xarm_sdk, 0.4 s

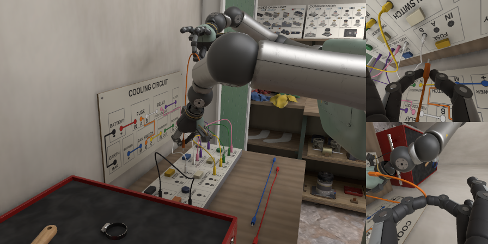R 513 -194 480, 29 86 -42, 14 39 91, 0, tips 0 -9 129, 23 77 145, 0 5 132, -23 78 145. L 546 -206 170, 26 -49 -83, 80 59 -10, 7, tips 0 13 146, 23 -103 129, 0 -12 148, -23 -102 130. Base. Camera 463 770 544, 8 -95 -29, -100 -9 1
right.set_servo_cartesian([512.5, -194.4, 479.5, 114.6, -0.3, 161.2])
right.set_gripper_position(0)
right.move_thumb(0.0, -9.3, 129.3)
right.move_index(23.0, 77.3, 145.2)
right.move_middle(0.0, 4.6, 132.5)
right.move_ring(-23.0, 77.9, 144.8)
left.set_servo_cartesian([546.3, -206.3, 170.3, -173.1, 33.1, 130.0])
left.set_gripper_position(50)
left.move_thumb(0.0, 12.9, 145.5)
left.move_index(23.0, -103.0, 128.8)
left.move_middle(0.0, -12.2, 147.6)
left.move_ring(-23.0, -102.1, 129.6)
base.move(0.0, 0.0, 0.0)

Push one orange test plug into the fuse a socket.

right.set_servo_cartesian([514.4, -191.0, 450.6, 114.6, -0.3, 161.2])
right.set_gripper_position(1)
right.move_thumb(0.0, -1.5, 123.8)
right.move_index(23.0, 78.1, 145.0)
right.move_middle(0.0, -10.8, 121.7)
right.move_ring(-23.0, 78.0, 144.8)
left.set_servo_cartesian([549.4, -202.7, 149.8, -173.6, 32.8, 116.7])
left.set_gripper_position(0)
left.move_thumb(0.0, -11.6, 130.4)
left.move_index(23.0, -94.3, 135.9)
left.move_middle(0.0, 25.4, 122.7)
left.move_ring(-23.0, -93.7, 136.3)
base.move(0.0, 0.1, 0.0)
